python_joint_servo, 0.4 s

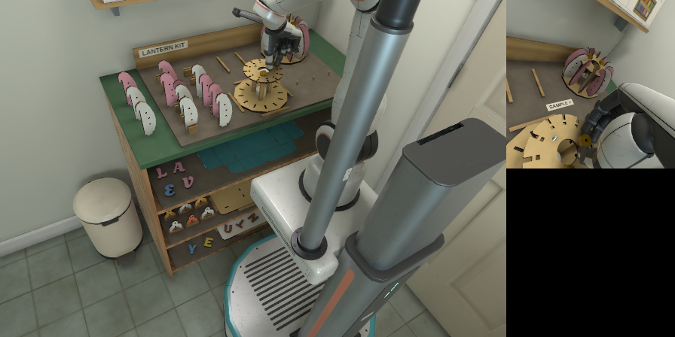R joints 3 2 124 -59 46 73, 563 -115 1011, 1 0 -100, 58 -82 0, 18, tips 21 46 176, 34 87 178, 9 83 179, -14 56 94, -30 56 84. Torso joints 533. Base. Camera -336 526 1699, 55 -37 -75, -49 -87 7
arm.servo_j([0.049, 0.026, 2.158, -1.036, 0.808, 1.280])
arm.gripper.move(0.018)
arm.move_thumb(0.021, 0.046, 0.176)
arm.move_index(0.034, 0.087, 0.178)
arm.move_middle(0.009, 0.083, 0.179)
arm.move_ring(-0.014, 0.056, 0.094)
arm.move_little(-0.030, 0.056, 0.084)
torso.move(0.533)
base.move(0.000, 0.000, 0.000)

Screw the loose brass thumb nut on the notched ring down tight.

arm.servo_j([-0.037, 0.282, 1.837, -1.095, 1.496, 1.655])
arm.gripper.move(0.000)
arm.move_thumb(0.022, 0.059, 0.173)
arm.move_index(0.033, 0.080, 0.177)
arm.move_middle(0.008, 0.079, 0.176)
arm.move_ring(-0.014, 0.057, 0.088)
arm.move_little(-0.029, 0.057, 0.079)
